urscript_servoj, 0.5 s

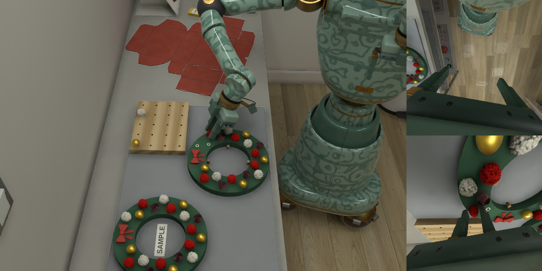R joints 61 76 -73 115 75 -94 130, 448 -458 54, 23 -36 -90, 83 56 -1, 26. L joints 132 19 -94 118 149 -99 126, 348 28 312, 0 0 -100, 0 100 0, 110. Torso joints 260. Base. Camera 1393 -209 1105, -65 -19 -74, -28 96 0
servoj([1.0647, 1.3307, -1.2767, 2.0075, 1.3008, -1.6371, 2.2768]) # right
rq_move(195) # right
servoj([2.3001, 0.3355, -1.6372, 2.0567, 2.6086, -1.7357, 2.2047]) # left
rq_move(0) # left
set_torso([0.260])
set_base([0.000, 0.000, 0.0000])

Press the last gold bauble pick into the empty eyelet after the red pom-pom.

servoj([1.0802, 1.3452, -1.2636, 2.0253, 1.3315, -1.6593, 2.2747]) # right
rq_move(187) # right
servoj([2.2996, 0.3359, -1.6373, 2.0576, 2.6079, -1.7352, 2.2050]) # left
set_base([0.000, 0.000, 0.0002])
